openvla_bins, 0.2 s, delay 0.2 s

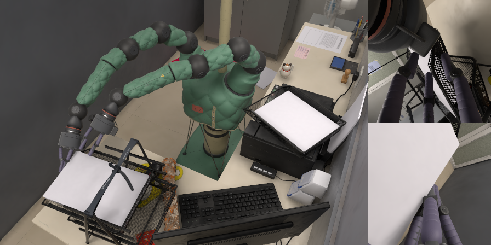R -482 189 1247, -18 97 -18, -23 -22 -95, 2. L -383 110 1251, -50 87 -2, 24 16 96, 42. Camera 1948, -4 -67 -75

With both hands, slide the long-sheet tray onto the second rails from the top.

128 128 128 128 128 128 0 129 128 128 128 128 128 0
